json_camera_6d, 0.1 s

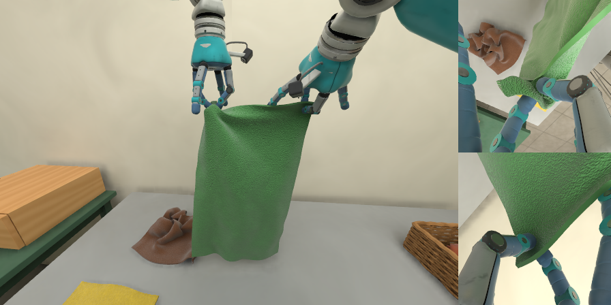R 167 -101 359, 5 43 90, 4 -90 42, 1, tips 0 -7 121, 76 0 122, 0 7 120, -83 0 119. L -37 -105 367, 0 94 35, 95 11 -29, 4, tips 0 12 122, 83 0 119, 0 -6 120, -76 0 121. Base. Head 6 20. Camera 537, 0 -94 -34
{"right": {"position": [0.167, -0.101, 0.359], "rotation": [-0.998, -0.018, 0.060, 0.042, -0.905, 0.424], "gripper": 0.001, "thumb": [0.000, -0.007, 0.121], "index": [0.076, 0.000, 0.122], "middle": [0.000, 0.007, 0.120], "ring": [-0.083, 0.000, 0.119]}, "left": {"position": [-0.037, -0.105, 0.367], "rotation": [0.310, -0.330, 0.891, 0.951, 0.107, -0.291], "gripper": 0.004, "thumb": [0.000, 0.012, 0.122], "index": [0.083, 0.000, 0.119], "middle": [0.000, -0.006, 0.120], "ring": [-0.076, 0.000, 0.121]}, "base": [0.000, 0.000, 0.000], "head": [0.100, 0.349]}

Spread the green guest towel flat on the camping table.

{"right": {"position": [0.170, -0.101, 0.360], "rotation": [-0.997, -0.019, 0.068, 0.047, -0.906, 0.421], "gripper": 0.000, "thumb": [0.000, 0.011, 0.107], "index": [0.075, 0.000, 0.122], "middle": [0.000, -0.019, 0.098], "ring": [-0.084, 0.000, 0.118]}, "left": {"position": [-0.041, -0.105, 0.368], "rotation": [0.309, -0.327, 0.893, 0.951, 0.116, -0.287], "gripper": 0.000, "thumb": [0.000, -0.010, 0.107], "index": [0.084, 0.000, 0.117], "middle": [0.000, 0.019, 0.099], "ring": [-0.076, 0.000, 0.121]}, "base": [0.000, 0.000, 0.000], "head": [0.095, 0.375]}
